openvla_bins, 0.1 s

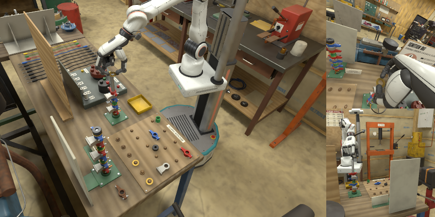R -246 -162 1068, -2 85 53, -97 12 -23, 14, tips 25 41 155, 25 89 157, 9 64 89, -15 60 79, -31 59 72. Base. Camera 983, 8 -70 -71

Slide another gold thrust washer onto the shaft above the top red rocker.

125 124 134 128 126 126 0 128 128 128 128 128 128 128 128 128 128 128 128 128 128 128 128 128 128
